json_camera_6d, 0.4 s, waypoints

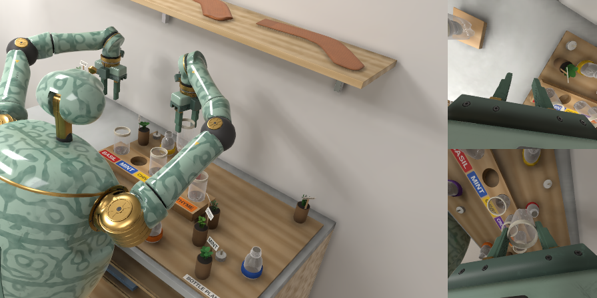R -122 -75 1423, -14 84 52, 72 -28 64, 53. L -422 -205 1635, -15 84 53, 88 35 -31, 42. Base. Camera 929, 15 -84 -52
{"right": {"position": [-0.122, -0.075, 1.423], "rotation": [-0.680, -0.469, 0.563, 0.718, -0.276, 0.639], "gripper": 0.053}, "left": {"position": [-0.422, -0.205, 1.635], "rotation": [0.442, -0.422, 0.792, 0.885, 0.350, -0.307], "gripper": 0.042}, "base": [0.000, 0.000, 0.000]}

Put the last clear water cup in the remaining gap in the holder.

{"right": {"position": [-0.252, -0.121, 1.431], "rotation": [-0.680, -0.472, 0.561, 0.718, -0.274, 0.640], "gripper": 0.052}, "left": {"position": [-0.423, -0.205, 1.635], "rotation": [0.441, -0.423, 0.792, 0.885, 0.349, -0.307], "gripper": 0.042}, "base": [0.000, 0.000, 0.000]}
